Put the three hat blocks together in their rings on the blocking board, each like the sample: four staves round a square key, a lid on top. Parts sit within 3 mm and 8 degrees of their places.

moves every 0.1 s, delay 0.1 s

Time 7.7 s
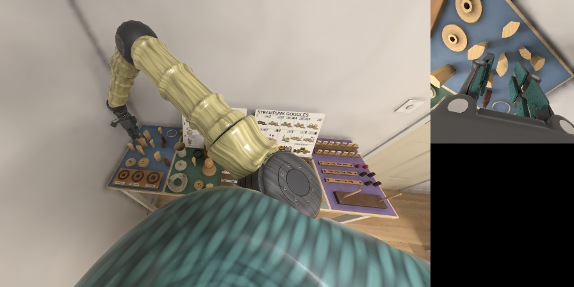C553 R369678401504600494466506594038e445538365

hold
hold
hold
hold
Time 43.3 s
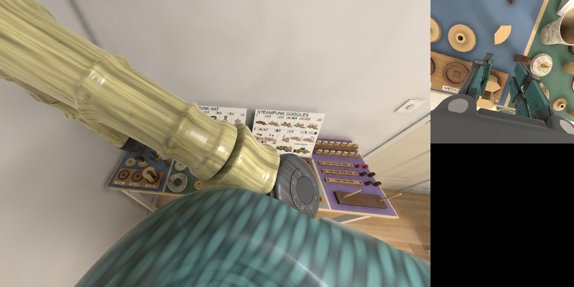C553 R409676355505597524600495501039e423506305

R498499509505462501500
R498499508505463502500
R498499507505463503500
R498499508505463503500e503501513
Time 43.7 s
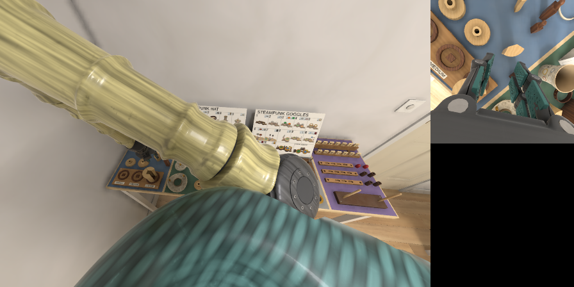C553 R408675359487595528584495554039e423506305

R498500508504463504500e512498533
R498500509503463504500e518497543
R499500509502463505500e519499543
R498499508501463505500
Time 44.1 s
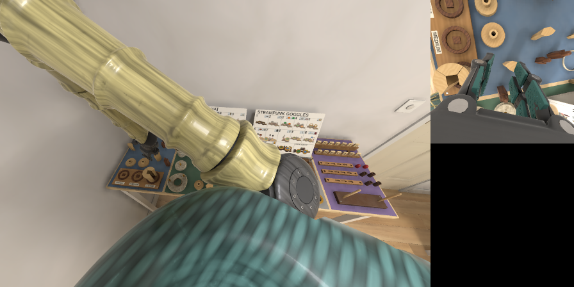C553 R407676362468592520542495590039e427506316

R498499507501463505500
R499500507500463505500e525504546
R499501508499463505500e523507541
R498501508498464505500e522509538
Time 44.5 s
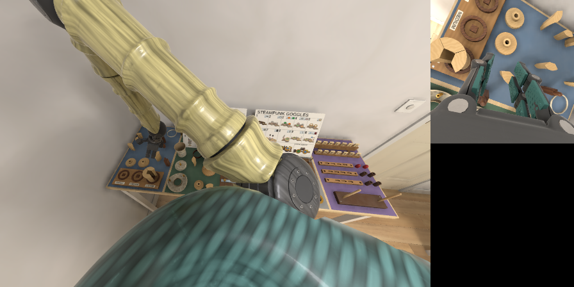C553 R406676365455589499488495599039e437506335

R499501507498464505500e516512531
R499501507497464505500e505516520
R499502507496465504500e496519511
R500503507496467503500e491522506
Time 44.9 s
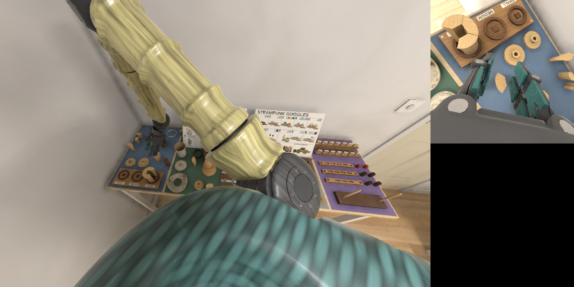C553 R405676368456585471439496579039e442511347

R500504505497473502500e491520503
R500504503498480501500e493517503
R500502502499488501500e495510501
R500501501
